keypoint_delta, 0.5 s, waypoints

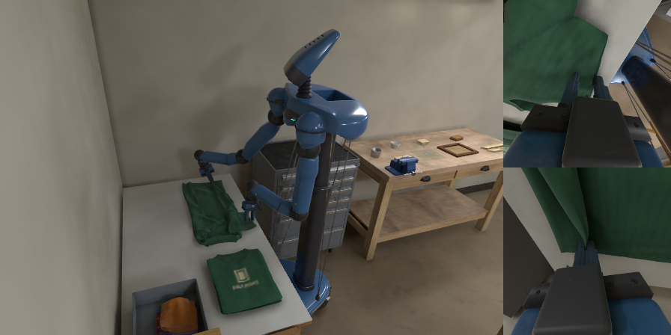R -244 1179 1961, 34 94 8, -91 35 -23, 4. L 24 1189 1550, -5 100 -3, 89 6 46, 31. Base. Camera 1206, 1 48 88, 100 -3 0

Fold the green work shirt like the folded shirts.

R500500500504499501496502499 L500505500494500498505501503 B500500500
